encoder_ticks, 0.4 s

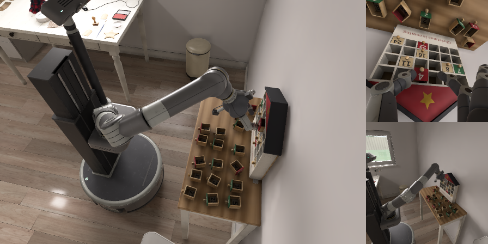R joints 51 51 103 74 -92 86 -95, 764 12 266, 62 15 -77, -23 97 1, 52, tips 0 -38 176, 30 121 160, 0 37 178, -30 123 159. Torso joints 463. Base. Camera 627 -616 1050, -14 56 -81, 97 24 -1
2630,2624,3218,2887,1005,3024,971,52,0,-38,176,30,121,160,0,37,178,-30,123,159,463,0,0,2048

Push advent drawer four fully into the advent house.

2567,2619,3175,2837,1004,3024,968,52,0,-38,176,30,125,157,0,36,178,-30,124,157,463,0,0,2048
